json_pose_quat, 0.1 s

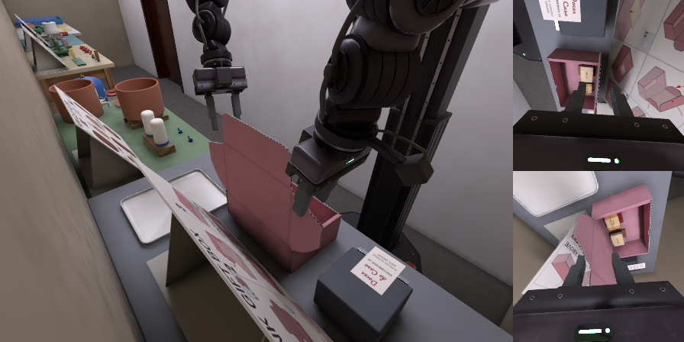R 587 -141 238, 22 48 -85, -95 30 -7, 43. L 623 147 229, -1 -24 -97, 100 0 -1, 40. Base. Camera 877 341 510, -50 -64 -59, -78 62 -2
{"right": {"position": [0.587, -0.141, 0.238], "rotation": [0.238, -0.576, 0.771, 0.131], "gripper": 0.043}, "left": {"position": [0.623, 0.147, 0.229], "rotation": [0.084, 0.701, 0.702, -0.090], "gripper": 0.040}, "base": [0.000, 0.000, 0.000]}

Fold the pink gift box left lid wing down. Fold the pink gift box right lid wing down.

{"right": {"position": [0.605, -0.144, 0.233], "rotation": [0.160, -0.644, 0.741, 0.107], "gripper": 0.040}}
